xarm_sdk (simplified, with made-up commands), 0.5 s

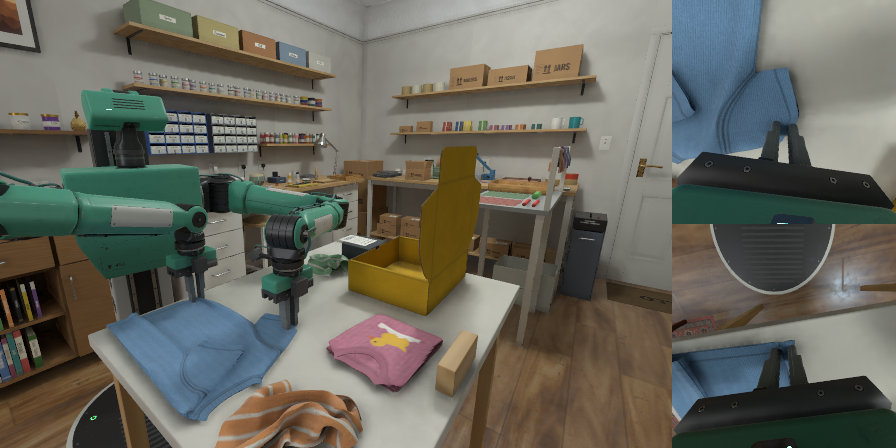R 343 55 15, 1 0 -100, -18 98 -1, 13. L 610 169 15, 0 0 -100, -17 99 0, 12. Base. Camera 1152 -174 401, -72 64 -25, 66 75 0
right.set_servo_cartesian([343.2, 54.9, 14.6, -179.6, 0.4, -169.8])
right.set_gripper_position(97)
left.set_servo_cartesian([609.5, 168.6, 14.5, -179.9, -0.3, -170.5])
left.set_gripper_position(95)
base.move(0.0, 0.0, 0.0)

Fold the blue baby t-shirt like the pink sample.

right.set_servo_cartesian([344.3, 48.4, 13.0, -179.6, 0.4, -169.8])
right.set_gripper_position(17)
left.set_servo_cartesian([610.6, 161.9, 12.5, -179.8, -0.4, -170.5])
left.set_gripper_position(11)
base.move(0.0, -0.2, 0.0)
